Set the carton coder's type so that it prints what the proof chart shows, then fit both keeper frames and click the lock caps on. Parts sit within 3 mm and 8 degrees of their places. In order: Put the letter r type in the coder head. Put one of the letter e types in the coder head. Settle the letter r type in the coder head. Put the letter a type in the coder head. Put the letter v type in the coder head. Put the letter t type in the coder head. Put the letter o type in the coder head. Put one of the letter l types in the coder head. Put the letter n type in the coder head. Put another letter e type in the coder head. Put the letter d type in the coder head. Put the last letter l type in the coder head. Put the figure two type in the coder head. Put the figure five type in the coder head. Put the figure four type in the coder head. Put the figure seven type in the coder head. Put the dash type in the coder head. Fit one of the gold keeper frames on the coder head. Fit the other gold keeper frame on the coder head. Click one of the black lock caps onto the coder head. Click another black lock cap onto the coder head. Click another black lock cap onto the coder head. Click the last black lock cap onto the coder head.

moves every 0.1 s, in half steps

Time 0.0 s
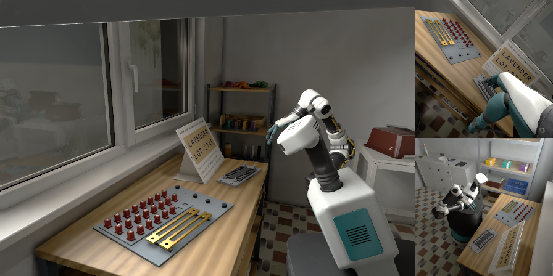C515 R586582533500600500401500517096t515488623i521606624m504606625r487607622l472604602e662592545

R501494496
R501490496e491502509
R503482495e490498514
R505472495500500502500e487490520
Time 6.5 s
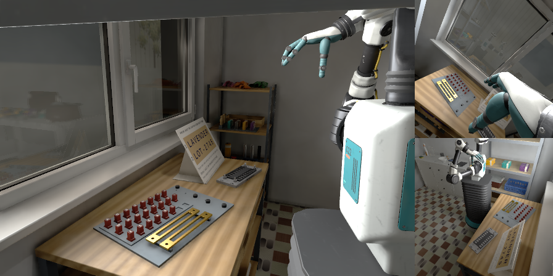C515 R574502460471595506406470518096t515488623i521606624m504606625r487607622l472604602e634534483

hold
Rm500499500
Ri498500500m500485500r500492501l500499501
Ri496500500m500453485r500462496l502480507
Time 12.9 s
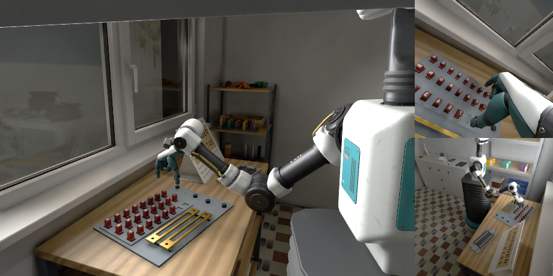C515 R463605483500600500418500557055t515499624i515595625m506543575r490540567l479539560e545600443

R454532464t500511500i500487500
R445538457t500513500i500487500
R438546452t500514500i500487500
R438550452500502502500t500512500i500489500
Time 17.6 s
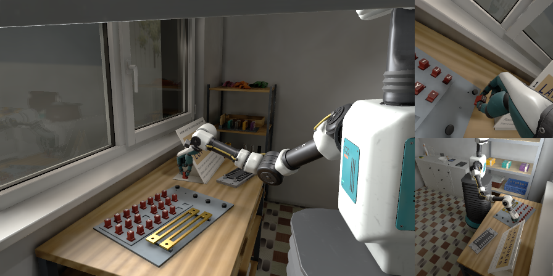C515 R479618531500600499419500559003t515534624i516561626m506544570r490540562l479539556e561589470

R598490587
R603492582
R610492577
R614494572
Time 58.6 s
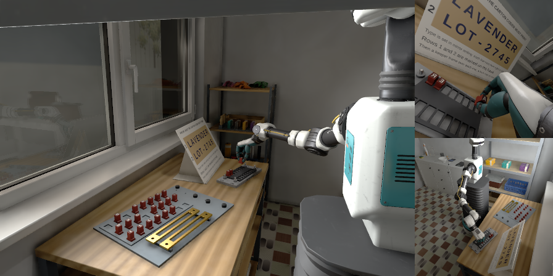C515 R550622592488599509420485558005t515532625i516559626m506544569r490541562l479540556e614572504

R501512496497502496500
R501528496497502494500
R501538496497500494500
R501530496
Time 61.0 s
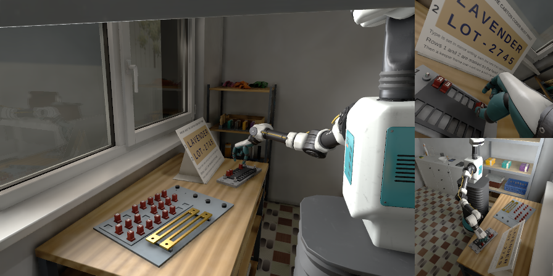C515 R545622588492599507420489559023t515521625i515574626m506544572r490541564l478540558e614574503

R419490403498500498500l500499501
R417496399m500500501r500499501
R415496399498498498500
R417498401498498498500
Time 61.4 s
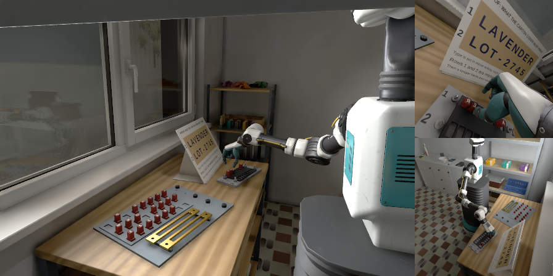C515 R530622570493600506420490559022t515521625i515573626m506543574r490540566l478539559e613582499

R415496401497498496500
R417496401
R417496401497498496500
R417496403
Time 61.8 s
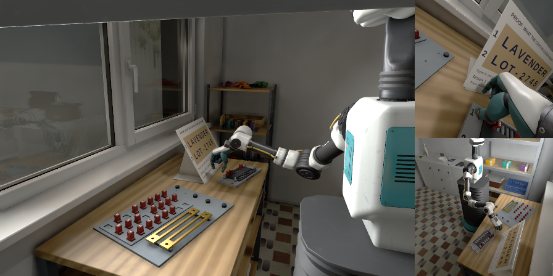C515 R514622552494600505419493559022t515521625i515573626m507543574r490540566l478539559e601593490

R417496403497500496500
R415496401498500498500
R417496401497498496500
R417496401497498496500
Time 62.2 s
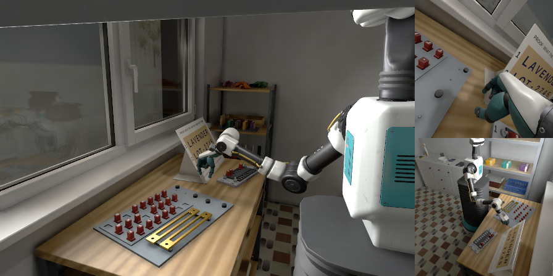C515 R498621534496600503419495559022t515521625i515573626m507543574r490540566l478539559e584601477

R417496401
R417498401498500498500
R417498403498498498500
R417496403497498496500
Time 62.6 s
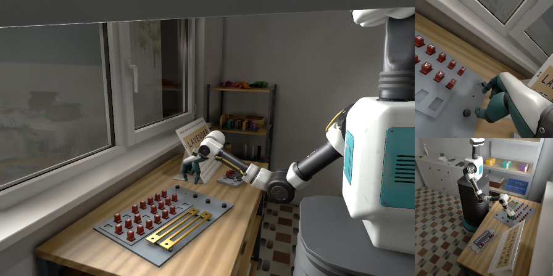C515 R482622516498600502419497558022t515521625i515573626m507543574r490540566l478539559e567602462

R417496403
R417496401
R419498403500500498500
R424500408
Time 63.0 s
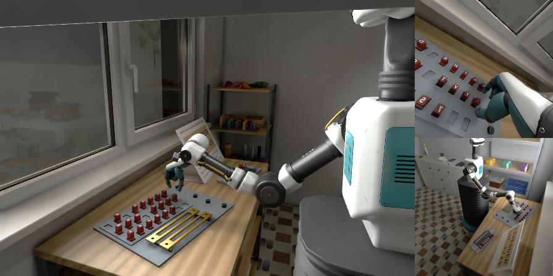C515 R467622498500600501418499558022t515521625i515573626m507543574r490540566l478539559e553598447

R436504424
R453510444
R475514469
R492520485
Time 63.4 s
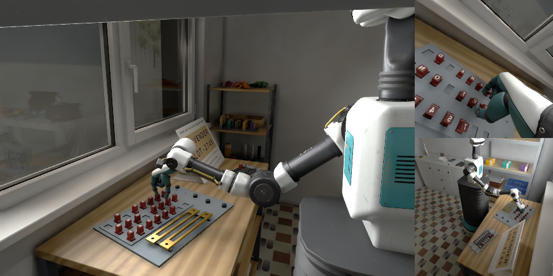C515 R457624487500600501418500558022t515521625i515573626m507543574r490540566l478539559e547594440

R501516496
R502512498
hold
hold
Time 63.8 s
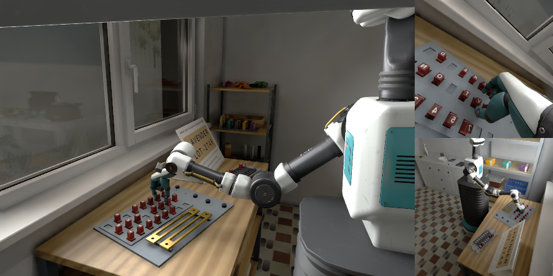C515 R456627487500600501418500558022t515521625i515573626m507543574r490540566l478539559e547594439

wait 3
R502498500
R500498502
hold
hold
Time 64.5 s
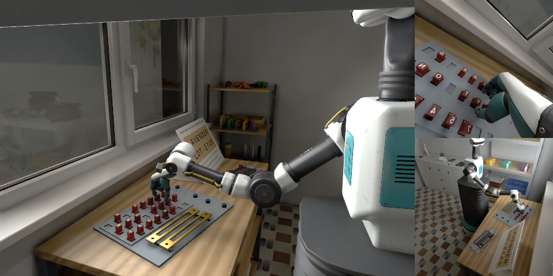C515 R456627487500600501418500558022t515521625i515573626m507543574r490540566l478539559e547594440

hold
R501514496t500506500i500493500
R499532496
R502538498498500500500i500493500
R500526498t500505500i500493500
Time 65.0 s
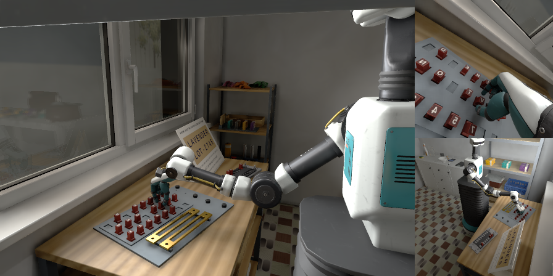C515 R456632487500600500418500558014t515526625i515567626m507543574r490540566l478539559e548595440

R502510500t500505500i500493500
Rt500505500i501493500
R502496498t500505500i501492500
Rt500505500i501493500
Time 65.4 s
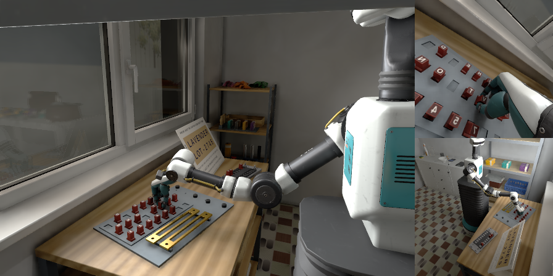C515 R456634487500600500418500558006t515531625i516560626m507543574r490540566l478539559e548595440

Rt500503499i501495498l501500500
Rt501504498m500500498r500500498l501500499
Rm500500497r500500497l501500498
hold
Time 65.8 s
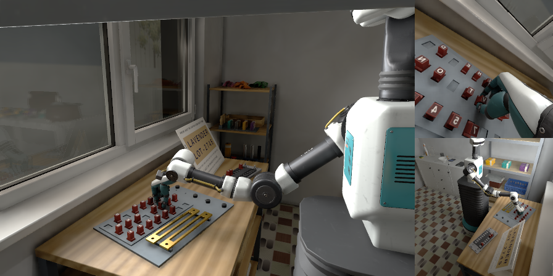C515 R456634487500600500418500558005t515531624i516558626m507544572r490540564l479539558e548595440

Rt500504499m500500497r500501498l500500498
R502490498
R502478498
R502458498
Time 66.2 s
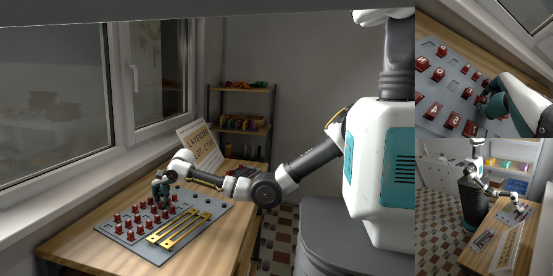C515 R456633487500600500418500558005t515531624i516558626m507544570r490541563l479539556e548595440

R502436502
R519430519
R545436548
R570458575
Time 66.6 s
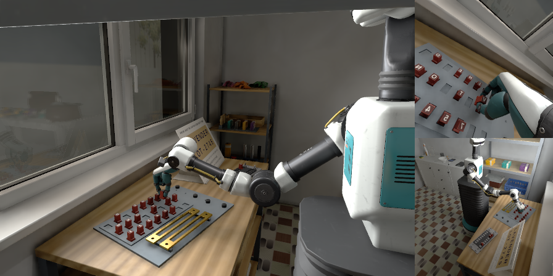C515 R459622491500600500418500558005t515531624i516558626m507544570r490541562l479539556e548595443

R582476589
R585488595
R584494593
R584494593
